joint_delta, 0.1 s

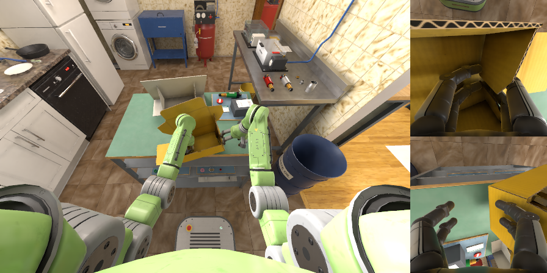R joints 1 -17 71 60 147 131 45, 523 -146 930, 17 24 -95, -4 97 24, 74, tips 18 -52 147, 18 39 147, -18 49 145, -18 -52 147. L joints -13 1 47 54 40 -128 -28, 524 114 829, 1 11 -99, -8 99 11, 0, tips 18 11 148, 18 -1 142, -18 -1 142, -18 14 148. Torso joints 721. Base. Head 0 54. Camera 100 -6 1558, 58 0 -81, 0 -100 0

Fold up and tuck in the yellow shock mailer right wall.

R480571465425504515499515t500503500i500516499m500503502r500503500 L497506484491497514492501t500485493i500510496m500509496r500477490 T499 B500500500
